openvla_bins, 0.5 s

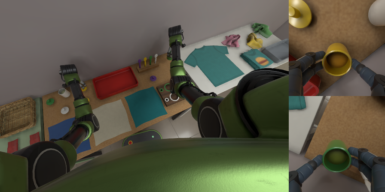R 227 -360 898, -1 41 91, -52 78 -35, 48, tips 0 -35 145, 12 30 146, -12 31 146. L -510 -85 849, 0 42 91, -90 -40 18, 47, tips 0 34 146, 12 -31 147, -12 -30 146. Base. Camera 795, 0 -42 -91

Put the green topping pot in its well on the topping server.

121 186 101 128 128 128 67 128 128 128 128 128 128 128 128 128 128 128 128 128 128 128 66 128 128 128 128 128 128 128 128 128 128 128 128
